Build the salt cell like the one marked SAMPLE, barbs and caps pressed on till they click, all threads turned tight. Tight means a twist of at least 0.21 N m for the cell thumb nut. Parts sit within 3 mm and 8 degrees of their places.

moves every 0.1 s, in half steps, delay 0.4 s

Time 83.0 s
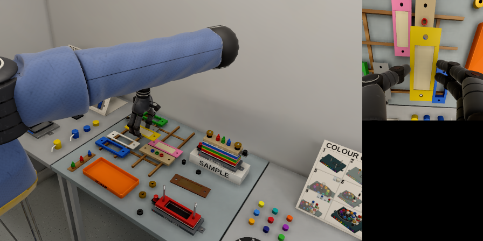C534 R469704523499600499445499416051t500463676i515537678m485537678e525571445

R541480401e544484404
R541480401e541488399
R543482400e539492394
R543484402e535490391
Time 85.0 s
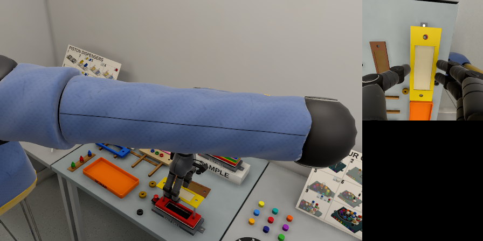C534 R509701432499600498445498417051t500463676i515537678m485537678e553568348

R496504499
R498504501
hold
R496498499
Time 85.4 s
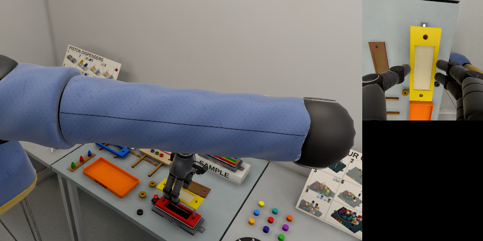C534 R509703432499600498445498417051t500463676i515537678m485537678e553569348

hold
hold
R498502501
R498508501
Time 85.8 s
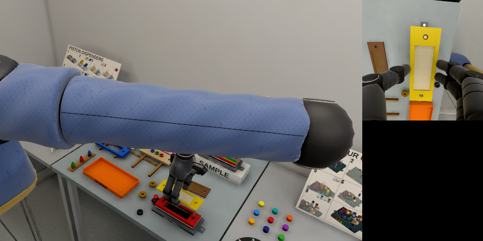C534 R510704432499600498445498417051t500463676i515537678m485537678e553570348

R498510501
R498510499
R496510499
R496508499
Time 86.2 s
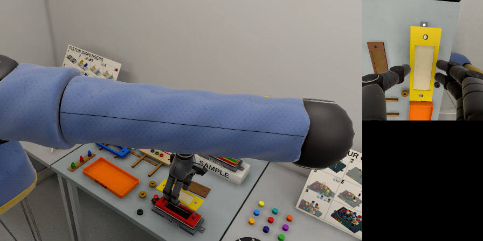C534 R509704432499600498445498417051t500463676i515537678m485537678e553570348

R496506499
R498504499
hold
R496498499
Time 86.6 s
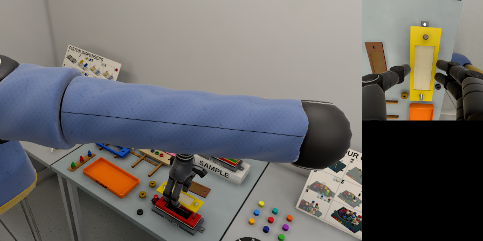C534 R510707432499600498445498417051t500463676i515537678m485537678e553571349

hold
hold
R498510499
R498524499
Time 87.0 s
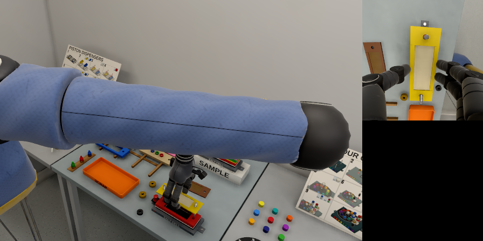C534 R510709432499600498445498417051t500463676i515537678m485537678e553572350

R496538499
R496544499
R498542499e499518512
R498538499e499516510
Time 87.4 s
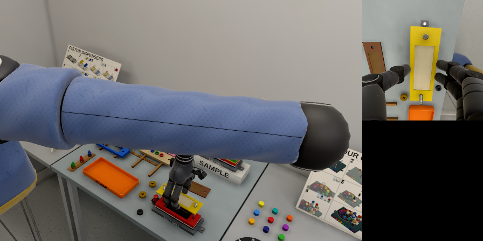C534 R510710432499600498445498417051t500463676i515537678m485537678e553573350

R498528499e499516504
R496520499e501512498
R496508499
Rt500507498i500494499m500494499
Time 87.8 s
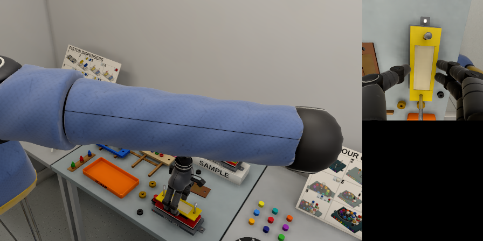C534 R509719432499600498445498417051t500463676i515537678m485537678e553577353

Rt500502500i500498500m500498500
Rt500499500i500501500m500501500
Rt500498500i500502500m500502500
Rt500497500i500503500m500503500
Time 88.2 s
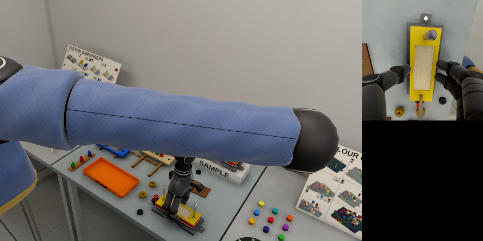C534 R509724432499600498445498417051t500463676i515537678m485537678e553579355

hold
Rt500498500
hold
Rt500499500
Rt500499500
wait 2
R498476499
R498452501
R493424511
R489408524e502460499
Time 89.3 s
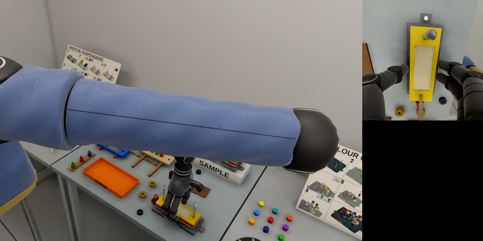C534 R509724432499600498445498417059t500459676i515540678m485540678e553579355

R485400548e502454530
R478406573498502499500
R473420594498512499500
R472438606498526499500e496470598
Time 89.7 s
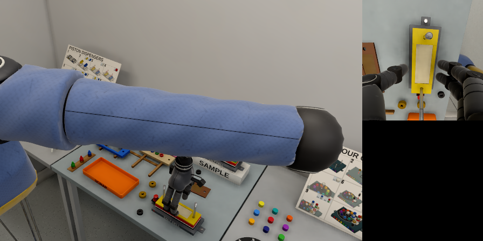C534 R509715433499600499445499417059t500458676i515541678m485540678e553575352

R470456612500546500500e490480607
R469466616500564500500e485488610
R467478615500576500500e485498604
R468484620500584500500e480506604
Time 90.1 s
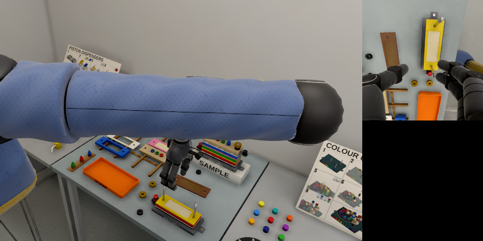C534 R506696447499600499442499419059t500458676i515541678m485540678e553566364

R469492618500586500500e475514603
R469500616501588498500e471522600
R470502612502588499500e469522591
R471504610502588499500
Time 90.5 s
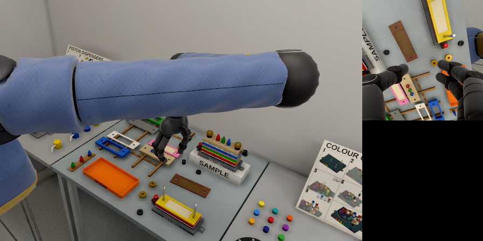C534 R500689472499600499413498451059t500458676i515541678m485540678e551563388

R471508608501590498500
R470514606501588498500e454508595
R472516606502588499500
R474514607502588499500
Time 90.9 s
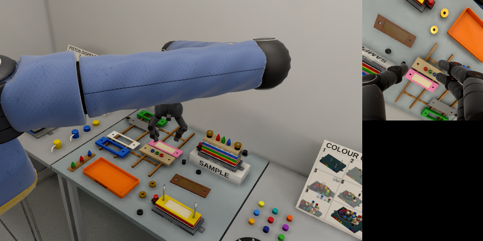C534 R494689497498600499401499513059t500458676i515541678m485540678e544566410

R471520608501590498500e439504597
R473522609501588498500e432502600
R471524615501588498500e428534592
R473532611501586498500e422546589
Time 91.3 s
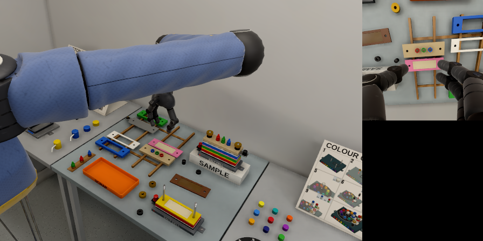C534 R489692520499600500430500571059t500458676i515541678m485540678e535569431

R473534615502584499500e411530592
R474536613503576497500
R474542613503566497500
R475546607502554499500
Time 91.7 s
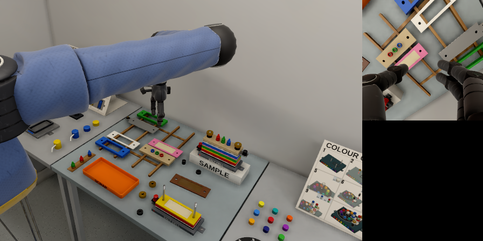C534 R484698544499600499488501599059t500458676i515541678m485540678e520573451

R481544594502530499500
R485546579503510497500
R491542558
R494536538
